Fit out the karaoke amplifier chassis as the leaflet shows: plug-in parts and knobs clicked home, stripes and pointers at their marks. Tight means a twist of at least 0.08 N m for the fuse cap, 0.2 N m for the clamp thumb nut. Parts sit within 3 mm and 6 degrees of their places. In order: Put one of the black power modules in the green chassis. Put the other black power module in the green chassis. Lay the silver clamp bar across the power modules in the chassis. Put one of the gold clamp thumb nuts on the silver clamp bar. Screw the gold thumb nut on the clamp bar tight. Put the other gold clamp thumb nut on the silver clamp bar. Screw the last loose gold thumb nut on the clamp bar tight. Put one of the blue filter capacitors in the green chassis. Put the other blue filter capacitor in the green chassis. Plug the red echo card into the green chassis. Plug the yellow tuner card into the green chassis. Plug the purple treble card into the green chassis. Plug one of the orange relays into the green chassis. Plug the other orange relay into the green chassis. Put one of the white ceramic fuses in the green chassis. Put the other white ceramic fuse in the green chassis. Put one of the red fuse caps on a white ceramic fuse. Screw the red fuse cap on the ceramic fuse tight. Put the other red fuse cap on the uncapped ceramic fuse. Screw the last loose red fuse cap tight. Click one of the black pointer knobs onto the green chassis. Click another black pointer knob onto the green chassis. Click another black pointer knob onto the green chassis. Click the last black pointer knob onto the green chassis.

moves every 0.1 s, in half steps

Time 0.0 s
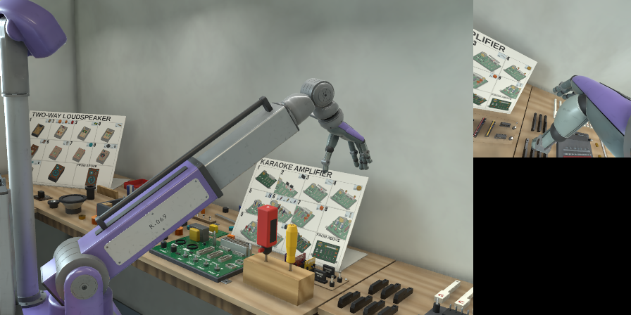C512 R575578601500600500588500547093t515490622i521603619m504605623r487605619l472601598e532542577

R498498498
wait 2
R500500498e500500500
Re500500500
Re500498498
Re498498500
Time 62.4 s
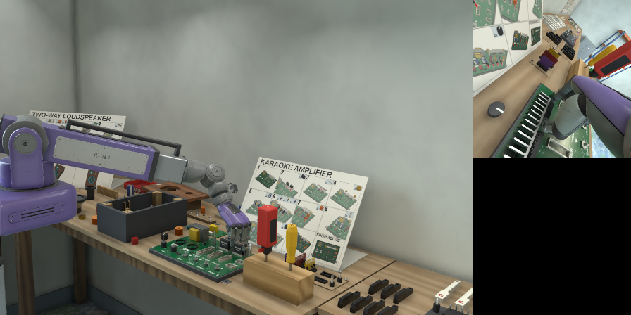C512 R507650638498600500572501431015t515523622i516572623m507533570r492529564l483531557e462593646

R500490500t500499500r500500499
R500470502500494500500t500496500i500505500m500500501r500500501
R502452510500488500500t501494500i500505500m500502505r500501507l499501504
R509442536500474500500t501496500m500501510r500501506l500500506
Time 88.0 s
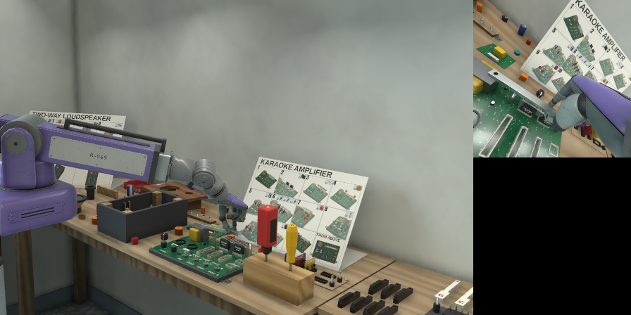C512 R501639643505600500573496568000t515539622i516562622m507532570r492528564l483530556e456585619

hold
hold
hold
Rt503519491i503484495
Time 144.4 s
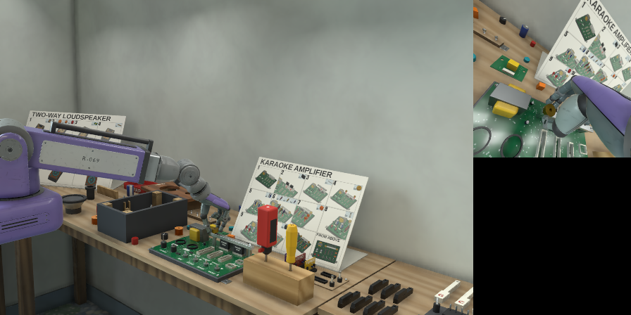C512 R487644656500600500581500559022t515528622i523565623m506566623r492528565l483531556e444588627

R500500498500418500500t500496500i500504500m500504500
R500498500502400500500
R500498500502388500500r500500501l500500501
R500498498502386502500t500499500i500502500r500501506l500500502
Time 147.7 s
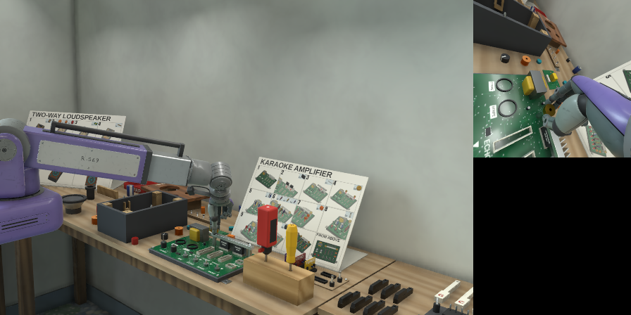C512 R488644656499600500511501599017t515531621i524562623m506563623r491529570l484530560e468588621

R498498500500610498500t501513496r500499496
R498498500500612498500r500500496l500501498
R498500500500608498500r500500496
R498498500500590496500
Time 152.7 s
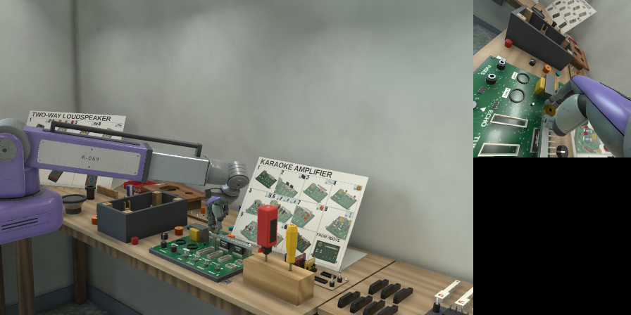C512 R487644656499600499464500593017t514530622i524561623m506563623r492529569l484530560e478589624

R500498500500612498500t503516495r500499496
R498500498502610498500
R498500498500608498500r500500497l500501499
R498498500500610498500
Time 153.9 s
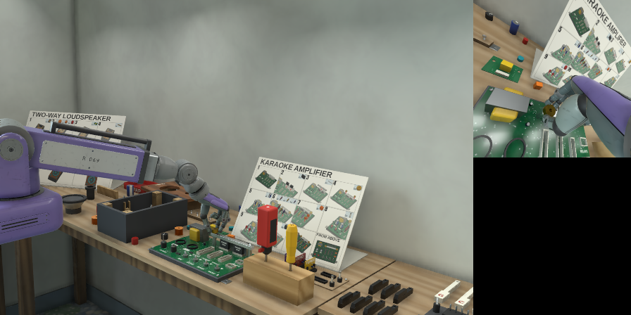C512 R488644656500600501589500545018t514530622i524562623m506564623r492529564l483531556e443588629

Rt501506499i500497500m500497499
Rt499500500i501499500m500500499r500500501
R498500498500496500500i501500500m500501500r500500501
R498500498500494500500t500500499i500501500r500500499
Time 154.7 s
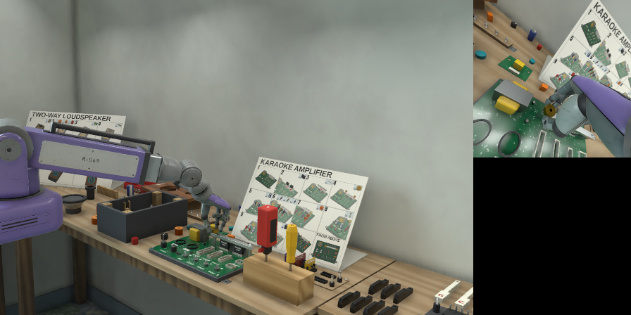C512 R487644656500600500573500569024t514527622i524565623m506567623r492529565l483531557e447588625

R500498498502394502500t501497500r499501509l499500506
R502498498502386502500t501500500l500500510
R502498498502386502500r499502508l500501507
R502498498502386502500r500502505l500501506
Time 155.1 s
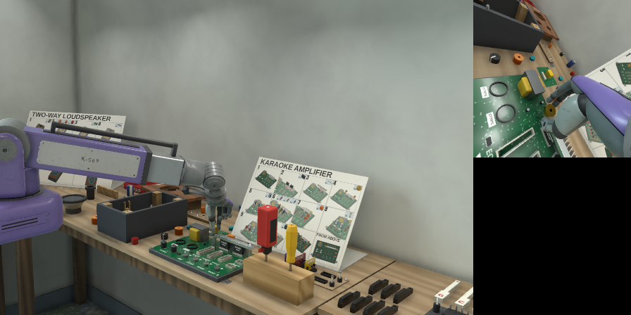C512 R487644656500600499506500600031t515525622i524570623m506571623r492530574l482532566e466588621

R500498498500388502500r500501503l500501502
R500500498500388502500l500500504
R500500500500386502500r500500501l500500502
R500498500500386502500
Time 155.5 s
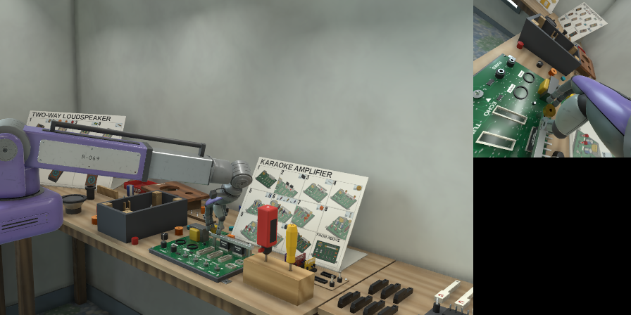C512 R487644656501600500434500575031t515525622i524570623m506571623r492531578l482532569e485589630

R500498500498398502500l500500501
R500498498498418502500
R500498498498446502500
R500498498498474502500
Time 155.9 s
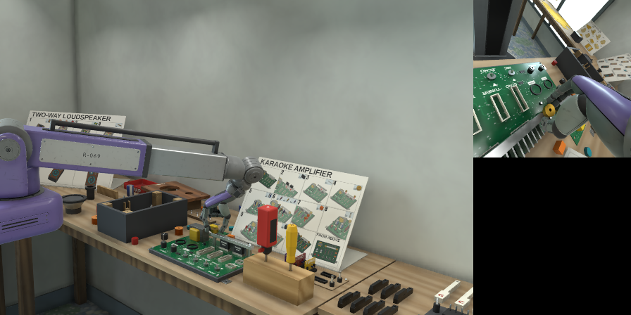C512 R488644656500600501404500529031t515525622i524570623m506571623r492531578l482532570e492589642

hold
hold
Rt500502500i500498500m500497500
Rt500505500i500495500m500494500
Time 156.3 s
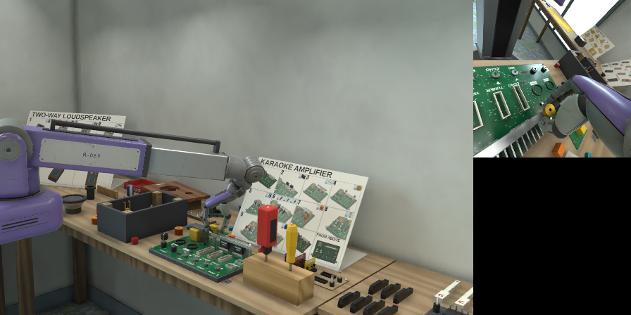C512 R488644656500600500403500523028t515526622i524569623m506569623r492531578l482532570e493589644

Ri500495500m500494500
R498498498500502500500t500504500i500494500m500494500
Rt500499500i500494500m500494500
R500498500500502500500t500499500i500495499m500499499
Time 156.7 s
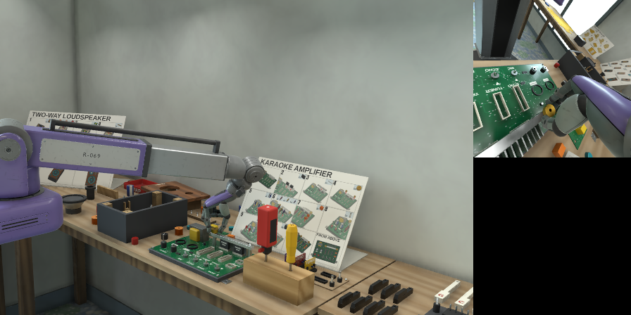C512 R487644656500600500403500524021t515528622i524563623m506564624r492531578l482532570e493589643

R500500500500506500500t500501500i500499500m500497499
R500500498500514500500t501508498i499497500m500495498r500500499
R500498498500536500500t501513496i499495499m500492497r500499496l501499497
R500498498500560500500i499494499l502499496
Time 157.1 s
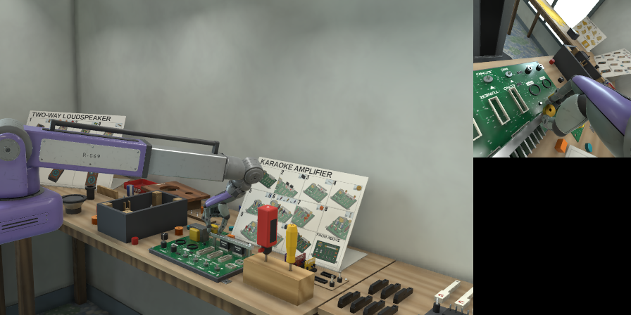C512 R487644656499600500406500534019t515529622i524563623m506564623r492531577l482532569e492589641

R500498498500586498500t501510497m500492497r500499496
R500498498500602498500t501511497i499494499m500491497r500499496l502500496
R500498498502608498500t502513496i499493498m500490496r500499496l501499496
R500498498502610498500t502514495r500499496l501499496
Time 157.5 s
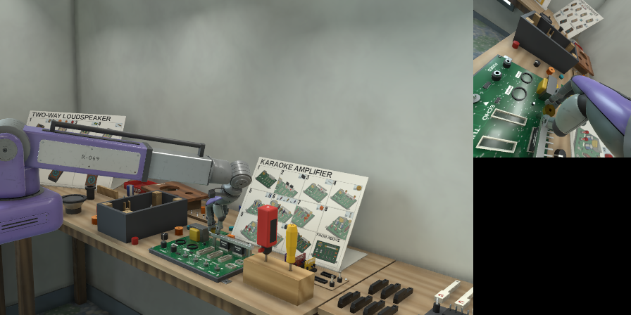C512 R488644656500600499455500589018t515530622i524562623m507563623r492529572l484530563e482589627

R498498498502612498500t502515495m499490496r500499496l500499496
R498498498500612500500r500499496
R498498498500612500500r500499496l500500498
R498498498500610498500r500499496l501501498
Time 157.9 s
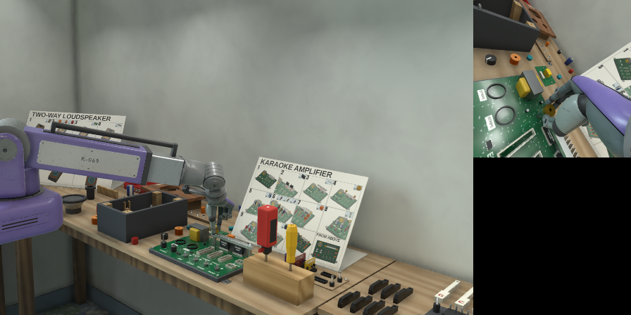C512 R488644656498600500530501595017t514530622i524562622m506563623r492528568l483530559e463588621

R498498498500610496500
R498500498500608496500
R498498500500592498500r500500497l500501499
R498498500500570498500
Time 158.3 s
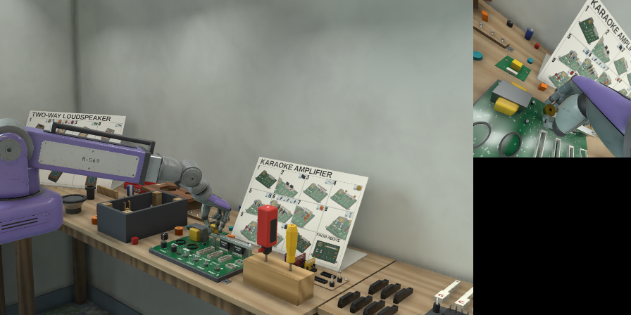C512 R488644656499600501583500555017t514530622i524562623m506563623r492528566l484531557e446588626

R498498500498540498500
hold
hold
hold
Rt502507498i499496499m500495498
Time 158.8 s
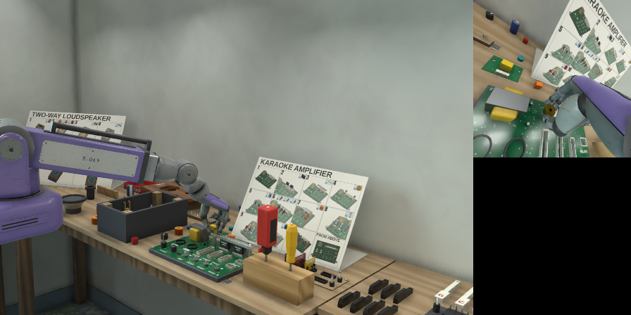C512 R488644656500600500589500545017t514530622i524562622m506563623r492528565l483531556e443588629

R500498498500498500500t500499500i500499500m500499500r500500501
R500498498500494500500i500501500m500501500r500500501
R500498498500488500500i500501500r500500499
R500498500500468500500t500499500i500501500m500501500r500500499
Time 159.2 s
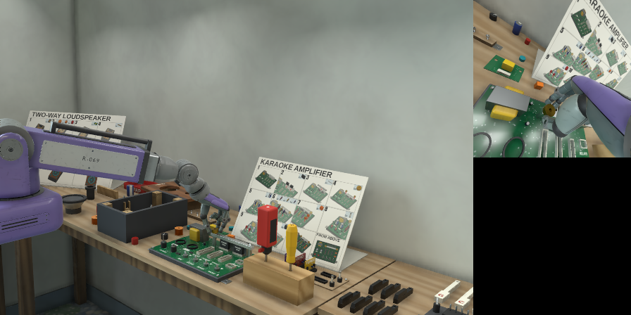C512 R488644656500600500588500548021t514528622i525563623m506565624r492528566l483531557e443588628

R500500500500444500500i500501500m500501500
R500500498500418500500t500496500i500504500m500504500
R500498498502400500500t500495500
R502498498502388502500t500497500m500504500r500500502l500500502
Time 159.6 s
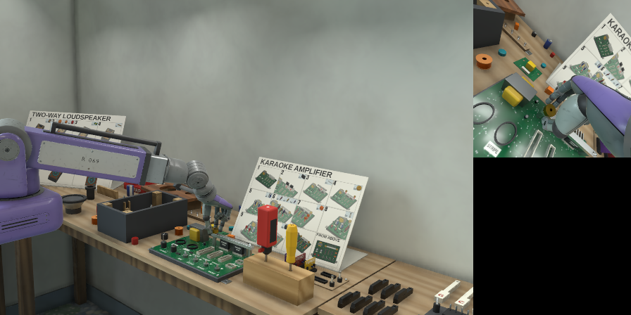C512 R487644656500600499552501585027t514525622i525567623m506568624r492528565l483531557e453588622

R502498498502386502500t501500500i500502500m500502499r499501506l499500508
R500498498502386502500i499502500l499500506
R500498498502388502500r499503507l499500508
R500500498500386502500r500502505l500501505
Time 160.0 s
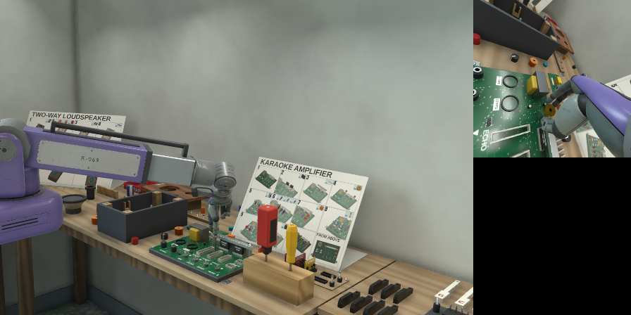C512 R487644656501600500477500597030t515525622i524569623m506570623r491529572l482531563e473589622

R502500500500386502500i500501500r500502505
R500500500498388502500l500501502
R500498498498392502500r500501502l500501502
R500498498498408502500l500500504
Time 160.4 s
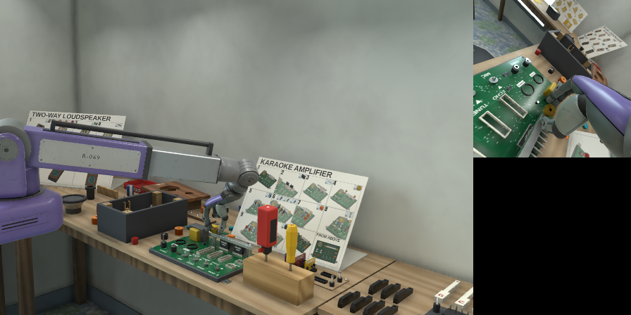C512 R487644656501600500415501553030t515525622i524570623m506570623r491531577l482532568e489589635

R502498498498430502500l500500503
R500498500498460502500
R500498500498484502500
hold
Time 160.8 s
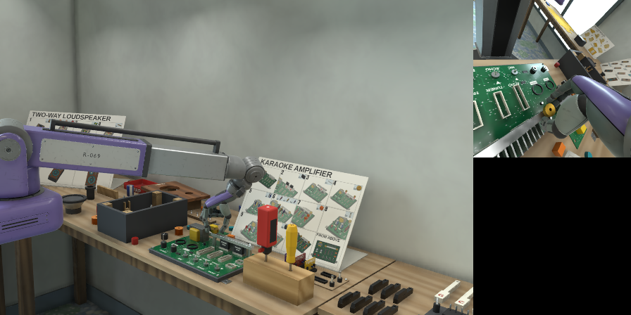C512 R488644656500600500403500523030t515525622i524570623m506570623r492532578l482532570e493589644

hold
hold
Rt500503500i500498500m500497500
Rt500505500i500497500m500495500
Ri500496500
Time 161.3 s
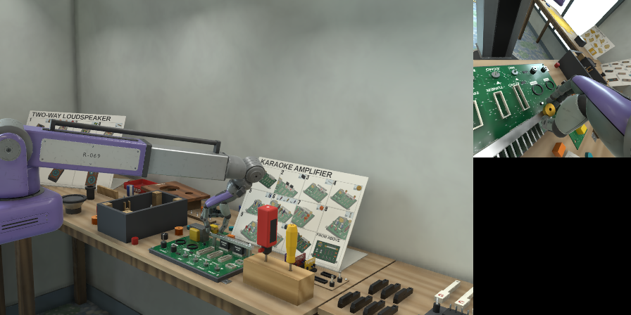C512 R488644656500600500403500523024t515528622i524568623m506567623r492532578l482532570e493590644

R498498498500502500500t500504500i500496500m500495500
Rt500504500i500496500m500495500
R498498498500502500500t500499500i500496500m501500500
R500500498500506500500i500496500m500501500
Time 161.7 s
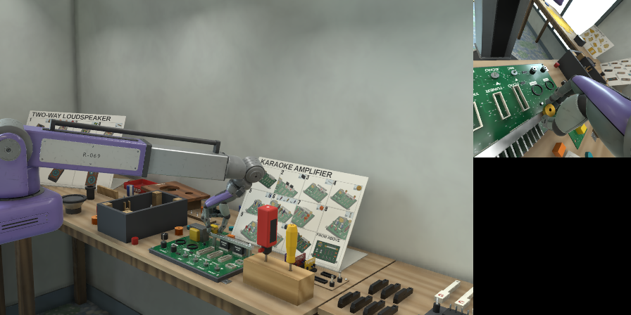C512 R488644656499600500403500524020t515529622i524564623m506565623r492532578l482532570e493589644

R500500498500514500500t500503499i499500500m500498499
R500500498500536500500t501515496i499495499m499491498r500499498l501500499
R498498500500560498500t502523491i498490497m499487495r500499496l501499496
R498498498500584498500t503523491i498489497m499487495l502499496
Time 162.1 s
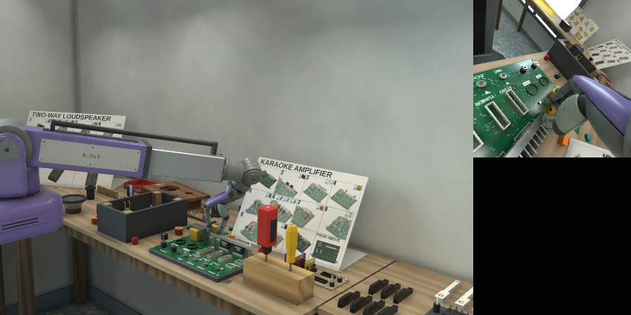C512 R488644656500600499411500546017t515531622i524563623m506564623r492531577l482532568e491589638

R498498500502600498500t503524490i498488496m500486494r500499496l502499496
R500498500502608500500t503527488i498487496m500485494r500499496l501499496
R498498500502610500500t504530486i498485495m500484492r500499496l501499496
R498498500502612498500m499484493r500499496l501499496
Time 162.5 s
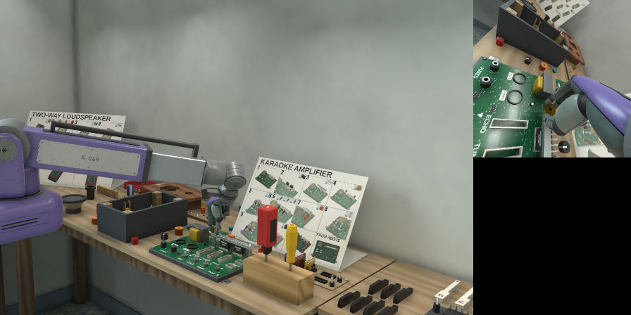C512 R488644656499600500473500596016t515532622i525562622m506563623r492530572l484530562e478589624

R498498500500610498500r500499496l501500497
R498498500500610498500r500499496
R500498500500610498500r500499496l500500498
R500498500500610498500
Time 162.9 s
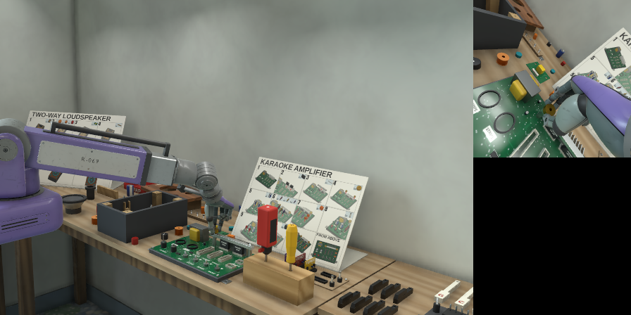C512 R488644656499600500548501588015t515532622i525562622m505562623r492529568l484530559e458588621

R500498500500606498500m500485493r500500496l500501499
R500498500500590498500
R500498500498570496500
R500498500498540498500r500500497l500500499
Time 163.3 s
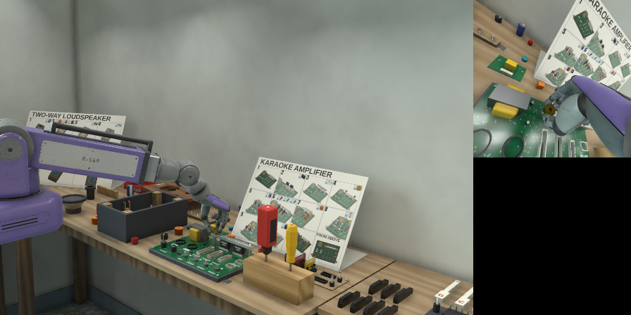C512 R487644656499600500588500548015t514532622i525562622m506563623r492529566l483531557e444588628

hold
Rt505526488i497487496m500487494r500500497
Ri497488497
hold
hold
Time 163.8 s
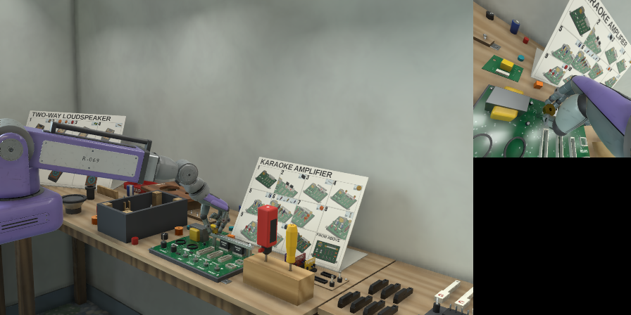C512 R487644656500600500589500545016t515532622i525562623m506563623r492529564l483531556e443588629

Rt504521492i497490497m499489496
R500498500500498498500t501507498i499497499m500496499r500500499
R500498500500494498500t500499500i501500500m500501500r500500501
R500498500500488500500i501501500r500500501
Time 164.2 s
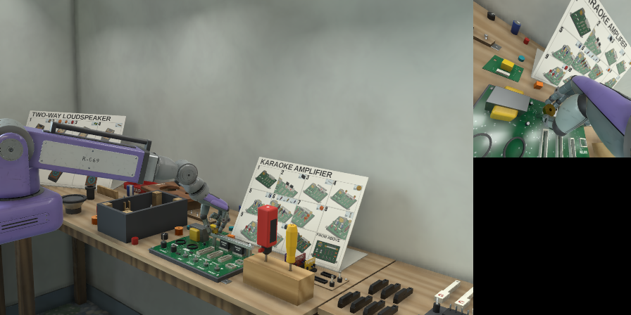C512 R487644656500600500589500546018t514531622i524563623m506564623r492529564l483531556e443588629

R500498500500468502500i500501500m500501500r500500499
R500498500500444500500t500500499r500500499
R500500498500418500500t500498499i500503500m500502499
R500500498502398500500t500494499i500506500m500506499r500500503l500500503
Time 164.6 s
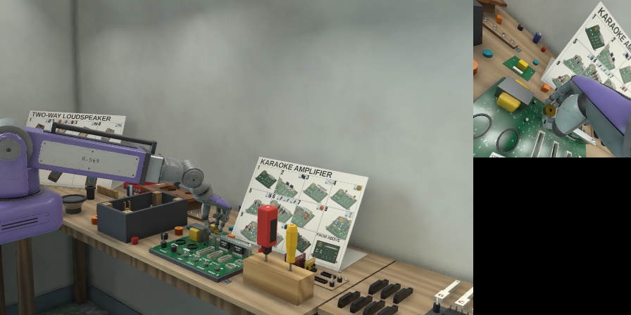C512 R487644656500600499573500569021t515529622i525564623m506565623r493529564l483531556e449588624

R502498498502386502500t500494500i499506500r500499505l500500508
R502498498502384502500t500497500i499503500m500503500r499501508l500500506
R500498498502382502500l500501509
R500498498502384502500t500501500r499501504
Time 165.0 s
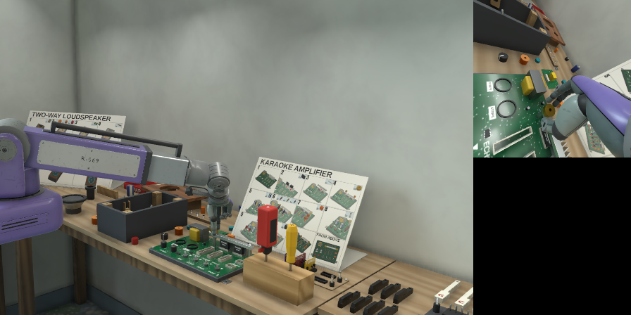C512 R488644656501600500494500600032t515524621i524570623m506571623r492529572l483531564e469589621

R500498498500384502500r500501503l500501505
R500500498498388502500r500501503l500502504
R500500500498404502500l500501502
R500498500498430504500r499501502l500501502
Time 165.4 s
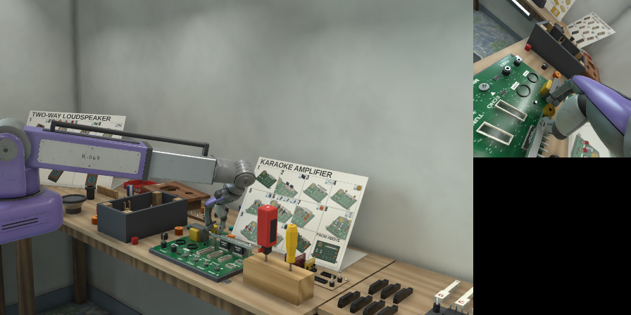C512 R488644656501600500427501569031t515524621i524569623m506570623r492530577l482532569e487589631

R498498498498460504500l500500502
hold
hold
R500500500500500500500
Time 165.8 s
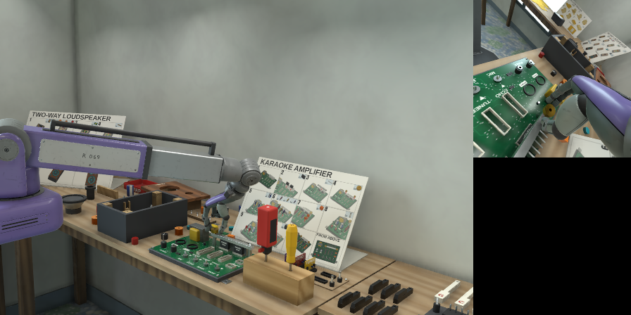C512 R488644656500600500416500555031t515524621i524569623m506570623r491531578l482532570e490589635

hold
R500498498
Rt500502500i500498500m500497500
Rt500504500i500497500m500496500
Ri500497500m500496500
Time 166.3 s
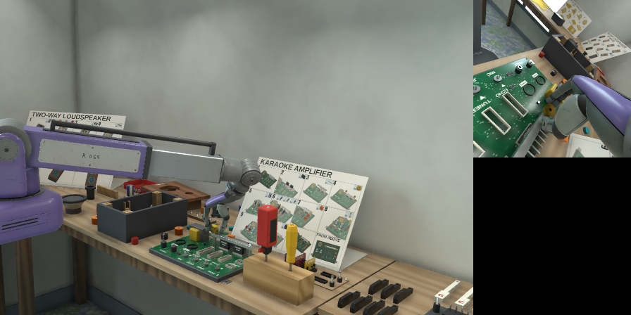C512 R488644656500600500416500555027t515526621i524568623m506568623r491531578l482532570e490589635

Rt500503500i500497500m500496500
R498500500500502500500t500503500i500497500m500496500
Ri500497500m500496500
R500498500500504500500t500498501i500496500m500495500
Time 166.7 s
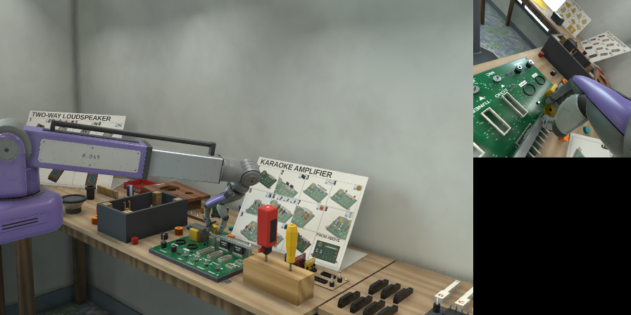C512 R488644656500600500417500555021t515528622i524565623m506564623r491531578l482532570e490589635

R500498498500508500500i500496500m500501500
R500498498500524500500t501507498i499498499m500497498r500500499
R500500498500548500500t502519494i498492498m500491496r501499496l501500497
R500500498500574500500t503529488i497487496m499485494l502499496
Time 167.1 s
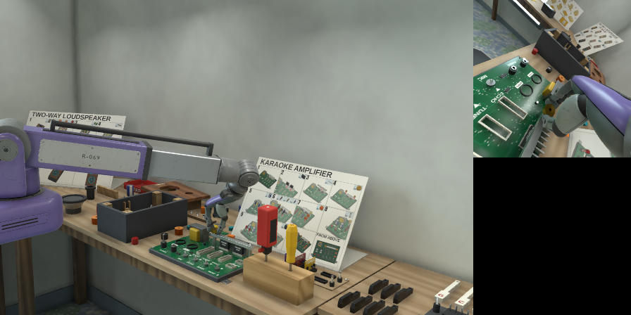C512 R488644656499600500424500565020t515529622i524563623m506564623r491531578l482532570e487589632

R498498500500594498500t502521492i498489497m499488495r500499496
R498498500500608498500t503522491i498488496m499487494r500499496l502499496
R498498500502614498500t504525489i498487496m500486494r500499496l501499496
R500498500502612498500t504522491i498490497m500487495r500499496l501499496
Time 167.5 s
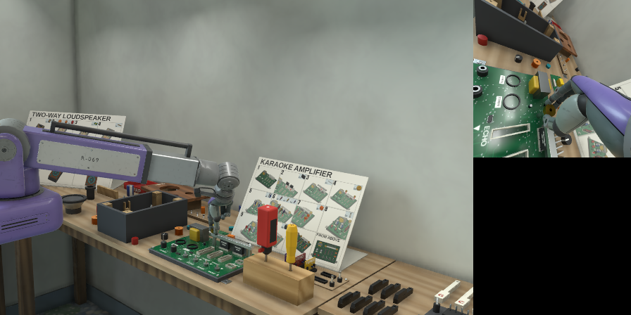C512 R487644656499600499490500600017t513531621i524561622m506563623r492530573l484530564e471589622

R500498500500612498500t505519493i498492498m499488495r500499496l501499496
R502498500500612498500i498493498r500499496l501500497
R502498498500610498500t508521492i498493498m498486494r500499496
R502498498500600498500t510525489i498490497m499484493r500499496l500501499
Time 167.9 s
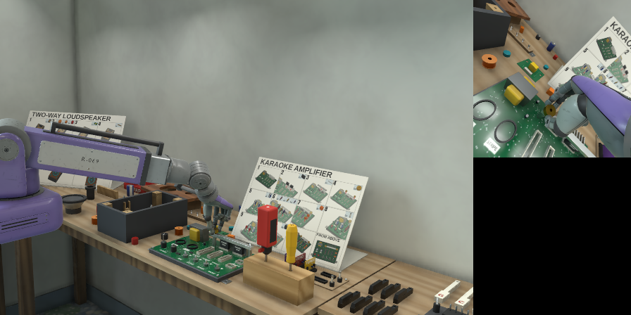C512 R487644656499600500563501578016t510532621i524561622m506563623r492528569l484530559e451588623

R502498498500582498500t511527488i497487496m499483492r500499496l500501499
R502498498500558498500t512526488r500500496l500501499
R502498498500530498500t514526488l500501499
Rt515527488m501485493
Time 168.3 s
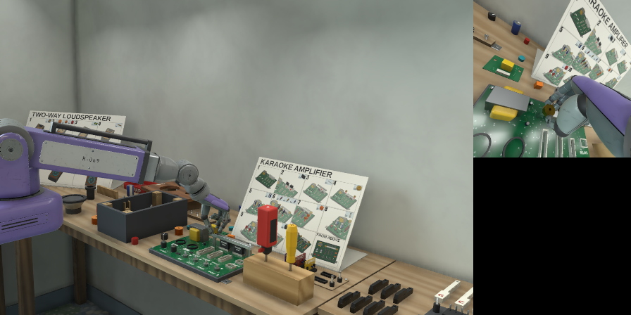C512 R488644656500600501589500546013t509533621i524562622m504560621r492528566l483531557e443588629

Ri497485495m501489495r500501498
hold
R500498500500500500500
Rt514527487r500500498
hold
Rt515527487i495484495m501491496
Rt514525489i496485495m500492496
R498498504t506512496i498493498m500496498r500500499
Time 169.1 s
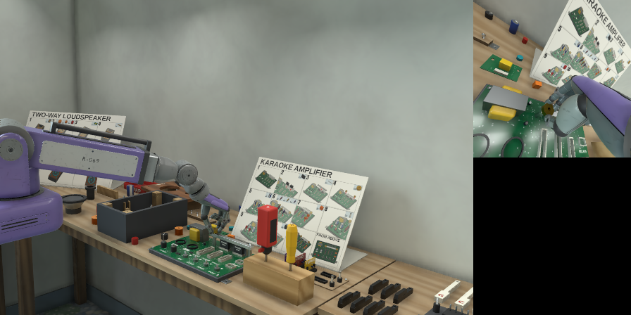C512 R488644655501600500589499545014t511532621i524563623m505559621r492529564l483531557e443588628

R496498506500498502500t499500500i501499500m499500500r500500501
R496498506500496502500i501500500m500501500r500500501
R496498504500492502500t501499500i501501500r499500500
R496498504500474502500m500501500r500500499
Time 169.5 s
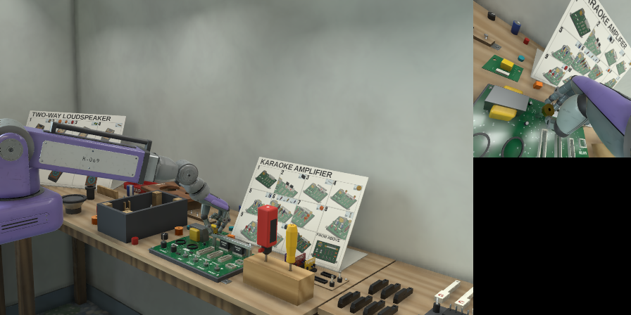C512 R488644656501600500588499548017t509530621i526564623m504561622r492529565l483531557e443588628

R498500504500452502500t502498500i500502500m500502500
R498500502500432502500t502494500i500505500m501505500r500500501l500500502
R498500500500420500500t504493500i499506500m501508500r500500503l499501505
R500498498502414500500t504496500i498504500m502508500r499502509l499500506
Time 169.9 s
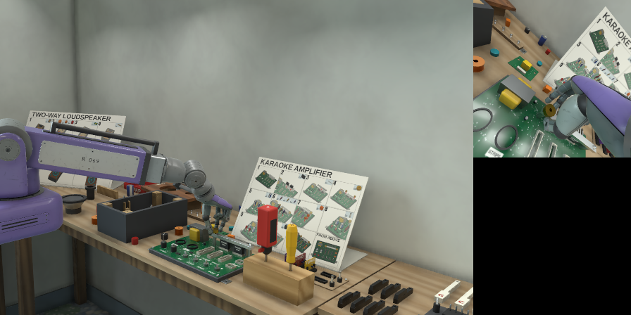C512 R487644656500600499567501574024t511527621i526567623m505565622r492529566l483531558e450588623

R500498500502412502500m501504500l500500509
R500498500502412502500t502501500r499502508l500501506
R500498500502412502500t501501501m500499501l500501506
R500498498502418502500r500501503
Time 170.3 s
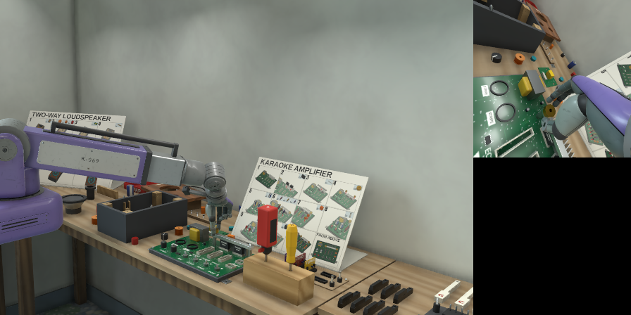C512 R487644656501600500506500600031t515524621i524570623m506570622r491531577l482532567e466589621

R500498498500430502500l500500503
R500498500500454502500
R500498500500478502500
hold
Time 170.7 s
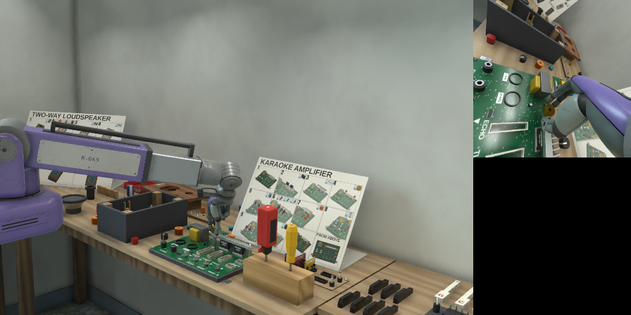C512 R488644656501600500472500596030t515525622i524570623m506570623r492531578l482532570e475589623

hold
Rt500501500i500501500m500499500
Rt500505500i500497500m500495500
Rt500505500m500494500
Rt500505500i500496500m500494500
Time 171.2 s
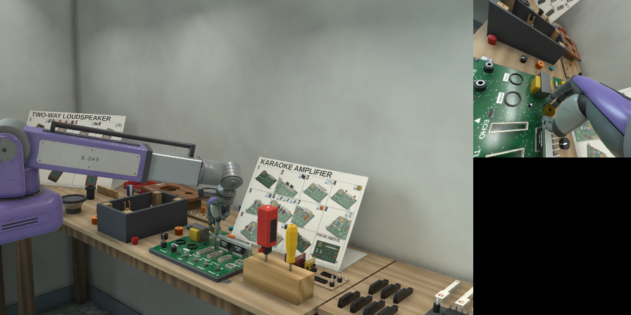C512 R488644656500600500471500596024t515528622i524568623m506566623r492531578l482532570e476589623

R498498500500502500500t500505500i500496500m500494500
Rt500500499i500496500m500499499
R498498498500506500500t500500499i500496500m500500499
R500500498500512500500i500496499
